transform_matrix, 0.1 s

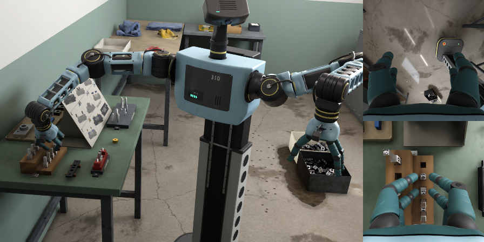R 409 -535 76, -43 -25 -87, -49 87 0, 20, tips 19 -18 131, 19 18 131, -19 18 131, -19 -18 131. L 329 472 318, 0 0 -100, 0 -100 0, 112, tips 19 66 131, 19 -66 131, -19 -66 131, -19 66 131. Base. Camera 1369 649 867, -78 -47 -41, -53 84 5
right matrix: -0.753 -0.495 -0.434 0.409 -0.428 0.869 -0.247 -0.535 0.500 0.000 -0.866 0.076; gripper: 0.020; thumb: 0.019 -0.018 0.131; index: 0.019 0.018 0.131; middle: -0.019 0.018 0.131; ring: -0.019 -0.018 0.131
left matrix: 1.000 0.000 -0.002 0.329 0.000 -1.000 0.000 0.472 -0.002 0.000 -1.000 0.318; gripper: 0.112; thumb: 0.019 0.066 0.131; index: 0.019 -0.066 0.131; middle: -0.019 -0.066 0.131; ring: -0.019 0.066 0.131
base: 0.000 0.000 0.000

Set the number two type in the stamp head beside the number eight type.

right matrix: -0.753 -0.495 -0.434 0.409 -0.429 0.869 -0.247 -0.534 0.499 0.000 -0.867 0.075; gripper: 0.018; thumb: 0.019 -0.016 0.131; index: 0.019 0.015 0.131; middle: -0.019 0.015 0.131; ring: -0.019 -0.015 0.131
left matrix: 1.000 0.000 -0.001 0.329 0.000 -1.000 0.000 0.472 -0.001 0.000 -1.000 0.318
